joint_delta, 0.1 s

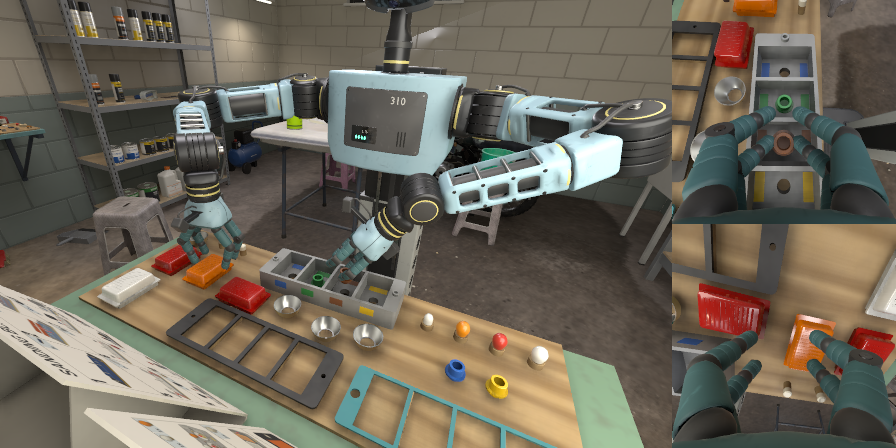R joints 81 52 -89 101 -97 85 -54, 480 -223 86, 0 0 -100, 23 -97 0, 53, tips 19 -35 131, 19 34 131, -19 34 131, -19 -34 131. L joints 97 49 -118 123 -84 32 -113, 384 26 89, 3 -62 -79, -100 -5 0, 17, tips 19 16 131, 19 -16 131, -19 -18 131, -19 17 131. Torso joints 727. Base. Camera 878 236 464, -81 -37 -47, -43 90 4

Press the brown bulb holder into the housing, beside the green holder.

R500500500500500500500501t500501500i500500500m500500500r500500500 L468487485480469473498501t500500500i500500500m500509498r500491497 B500500500
